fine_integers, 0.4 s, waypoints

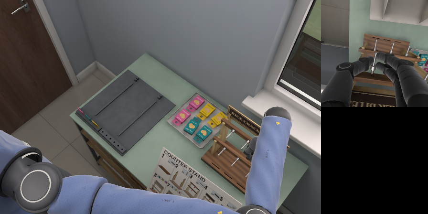R 679 -720 294, 3 -1 -100, 10 100 0, 4, tips 0 -12 176, 15 14 177, -15 15 178. Base. Camera 18 -694 1620, 43 31 -85, 52 -85 -4
67937,-72009,29380,1535,31109,-81,433,0,-1239,17641,1517,1415,17736,-1517,1473,17770,0,0,0

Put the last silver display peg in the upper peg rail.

68206,-71950,29862,1678,31237,-61,0,0,-537,17342,1517,985,17628,-1517,871,17542,-1,0,0
